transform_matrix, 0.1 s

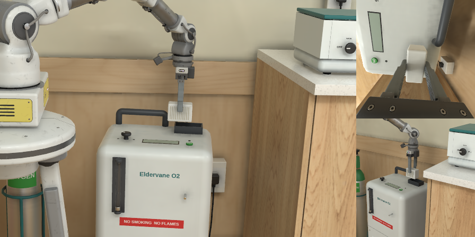R 492 443 747, 0 0 -100, 14 99 0, 39. Camera 234 -1443 1219, 13 96 -26, 99 -12 4
matrix: -0.989 0.145 -0.002 0.492 0.145 0.989 -0.002 0.443 0.002 -0.003 -1.000 0.747; gripper: 0.039

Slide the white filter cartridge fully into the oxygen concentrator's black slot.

matrix: -0.989 0.145 0.003 0.518 0.145 0.989 0.000 0.442 -0.003 0.000 -1.000 0.745; gripper: 0.036
